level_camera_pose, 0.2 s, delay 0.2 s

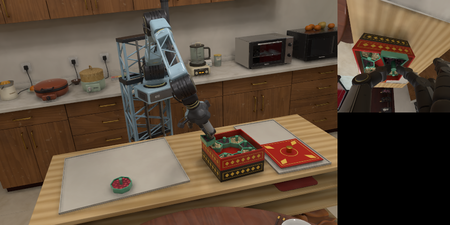R 125 594 1132, 35 89 28, -45 -10 89, 9, tips 0 -18 176, 30 107 170, 0 15 178, -30 107 170. Base. Camera 782, -3 39 92, 100 9 0
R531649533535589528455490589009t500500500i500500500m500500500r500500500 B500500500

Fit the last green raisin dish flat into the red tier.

R540651531535589528454490588000t500504499m500494498
